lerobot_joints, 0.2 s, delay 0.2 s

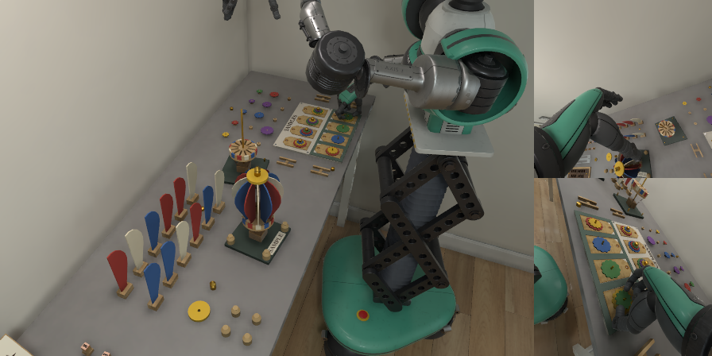R joints -51 23 27 113 72 -50 -60, 193 -369 12, -3 4 -100, 87 49 -1, 18, tips 17 23 107, 17 68 108, 6 45 63, -10 42 56, -22 42 51. L joints 98 14 -61 87 59 -107 61, 499 -15 542, 0 0 -100, -100 0 0, 96, tips 15 12 123, 21 -106 124, 4 -106 125, -13 -107 122, -28 -104 102. Torso joints 373. Base. Camera 343 1046 975, 8 -73 -68, -99 -12 0
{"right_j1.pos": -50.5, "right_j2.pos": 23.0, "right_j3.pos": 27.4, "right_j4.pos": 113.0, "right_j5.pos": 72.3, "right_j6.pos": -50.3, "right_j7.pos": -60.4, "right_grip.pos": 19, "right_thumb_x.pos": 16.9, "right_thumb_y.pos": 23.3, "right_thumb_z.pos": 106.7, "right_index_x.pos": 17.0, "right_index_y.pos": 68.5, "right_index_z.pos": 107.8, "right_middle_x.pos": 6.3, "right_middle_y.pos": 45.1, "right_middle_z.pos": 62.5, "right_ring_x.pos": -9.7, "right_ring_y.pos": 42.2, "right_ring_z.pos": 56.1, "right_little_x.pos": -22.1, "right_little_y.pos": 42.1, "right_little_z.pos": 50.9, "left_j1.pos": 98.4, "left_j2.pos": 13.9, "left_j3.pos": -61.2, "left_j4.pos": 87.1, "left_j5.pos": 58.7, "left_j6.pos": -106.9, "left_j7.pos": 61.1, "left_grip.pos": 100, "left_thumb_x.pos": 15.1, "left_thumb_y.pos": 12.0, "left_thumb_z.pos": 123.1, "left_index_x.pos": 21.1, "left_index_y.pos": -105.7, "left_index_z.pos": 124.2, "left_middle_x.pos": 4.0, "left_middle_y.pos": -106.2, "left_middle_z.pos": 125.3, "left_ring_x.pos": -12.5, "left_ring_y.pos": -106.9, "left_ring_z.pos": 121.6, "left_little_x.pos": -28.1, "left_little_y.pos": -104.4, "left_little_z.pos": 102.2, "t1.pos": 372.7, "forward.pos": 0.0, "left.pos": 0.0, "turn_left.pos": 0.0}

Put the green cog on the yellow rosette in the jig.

{"right_j1.pos": -50.4, "right_j2.pos": 23.0, "right_j3.pos": 27.2, "right_j4.pos": 112.7, "right_j5.pos": 72.3, "right_j6.pos": -50.2, "right_j7.pos": -60.5, "right_grip.pos": 22, "right_thumb_x.pos": 16.5, "right_thumb_y.pos": 21.4, "right_thumb_z.pos": 106.8, "right_index_x.pos": 17.0, "right_index_y.pos": 70.7, "right_index_z.pos": 108.0, "right_middle_x.pos": 6.3, "right_middle_y.pos": 44.3, "right_middle_z.pos": 63.1, "right_ring_x.pos": -9.8, "right_ring_y.pos": 42.4, "right_ring_z.pos": 56.0, "right_little_x.pos": -21.5, "right_little_y.pos": 41.3, "right_little_z.pos": 51.6, "left_j1.pos": 98.4, "left_j2.pos": 13.9, "left_j3.pos": -61.2, "left_j4.pos": 87.1, "left_j5.pos": 58.7, "left_j6.pos": -106.8, "left_j7.pos": 61.1, "left_grip.pos": 100, "left_thumb_x.pos": 15.1, "left_thumb_y.pos": 12.0, "left_thumb_z.pos": 123.1, "left_index_x.pos": 21.1, "left_index_y.pos": -105.7, "left_index_z.pos": 124.2, "left_middle_x.pos": 4.0, "left_middle_y.pos": -106.2, "left_middle_z.pos": 125.3, "left_ring_x.pos": -12.5, "left_ring_y.pos": -106.9, "left_ring_z.pos": 121.6, "left_little_x.pos": -28.1, "left_little_y.pos": -104.4, "left_little_z.pos": 102.2, "t1.pos": 372.7, "forward.pos": 0.0, "left.pos": -0.1, "turn_left.pos": 0.0}
